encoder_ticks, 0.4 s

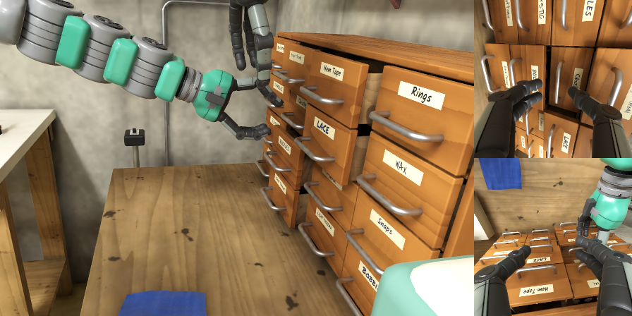R joints -18 12 2 7 -9 36 -43, 684 -86 328, 21 -3 -98, 57 82 10, 69, tips 0 -43 145, 12 43 147, -12 43 146. L joints -34 7 29 23 26 0 96, 803 -28 216, 76 -53 -37, 30 -21 93, 39, tips 0 32 147, 12 -24 147, -12 -24 147. Camera 263 -425 404, 70 61 -38, 67 -74 5
1846,2180,2069,2124,1951,2453,1563,69,0,-43,145,12,43,147,-12,43,146,1662,2128,2377,2307,2345,2048,3138,39,0,32,147,12,-24,147,-12,-24,147

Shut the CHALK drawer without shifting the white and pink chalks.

1835,2162,2082,2143,1972,2453,1574,70,0,-44,145,12,43,147,-12,43,146,1770,2101,2380,2350,2332,2034,3112,51,0,35,146,12,-33,146,-12,-33,147
